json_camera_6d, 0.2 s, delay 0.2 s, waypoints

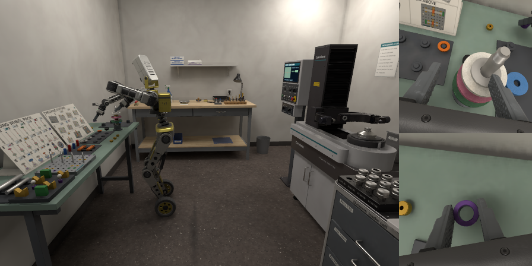R -1074 -136 2213, -53 85 -2, -42 -25 87, 32. L -752 -213 1980, -76 63 16, -3 -27 96, 68. Base. Camera 501, 0 -96 -27
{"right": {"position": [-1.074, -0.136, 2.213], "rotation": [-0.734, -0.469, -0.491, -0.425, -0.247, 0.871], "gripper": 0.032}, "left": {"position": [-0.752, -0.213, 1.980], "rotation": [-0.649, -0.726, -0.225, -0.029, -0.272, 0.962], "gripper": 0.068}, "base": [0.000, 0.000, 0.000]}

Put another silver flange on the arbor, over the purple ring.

{"right": {"position": [-1.037, -0.163, 2.183], "rotation": [-0.754, -0.482, -0.447, -0.368, -0.254, 0.894], "gripper": 0.023}, "left": {"position": [-0.757, -0.196, 1.929], "rotation": [-0.653, -0.723, -0.225, -0.032, -0.270, 0.962], "gripper": 0.068}, "base": [0.000, 0.000, 0.000]}
